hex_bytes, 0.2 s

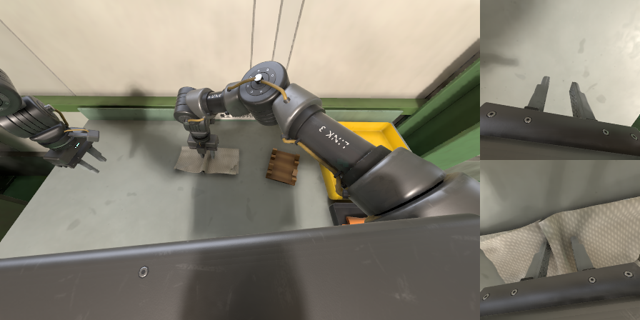R -143 590 393, 0 100 0, 100 0 -10, 36. L -476 461 271, 0 100 0, -9 0 -100, 35. Base. Head -5 58. Camera 604, 0 85 53, 100 0 0

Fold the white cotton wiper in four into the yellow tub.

800800800800800800AC9800800800800800800AEB800800800800800
